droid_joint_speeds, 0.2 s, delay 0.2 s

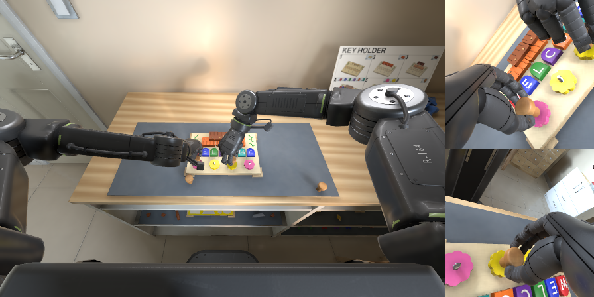R joints 88 23 -109 83 130 -69 -96, 444 -32 69, 0 -1 -100, -79 61 -1, 23, tips 12 20 105, 20 55 106, 5 55 105, -8 33 55, -18 32 50. L joints 86 44 -111 128 34 -66 85, 444 96 69, 0 1 -100, -96 27 1, 23, tips 13 -23 105, 20 -60 105, 5 -57 106, -8 -34 55, -18 -33 50. Torso joints 729. Base. Head 0 54. Camera 128 1 569, 59 0 -81, 0 -100 0

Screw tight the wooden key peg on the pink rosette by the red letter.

[0.37, 0.18, -0.50, 0.60, -0.51, 1.13, 1.60, 0.93, 0.003, 0.036, -0.013, -0.002, -0.017, -0.008, 0.000, -0.017, -0.005, 0.000, 0.000, -0.007, 0.001, 0.002, -0.005, 0.60, -0.17, -0.69, -0.37, 1.58, 1.12, -2.25, 0.93, 0.000, -0.016, -0.006, -0.002, 0.008, -0.005, -0.001, 0.010, -0.005, 0.000, 0.000, -0.005, 0.000, 0.000, 0.000, 0.000, 0.000, 0.000, 0.00, 0.00, 0.00]
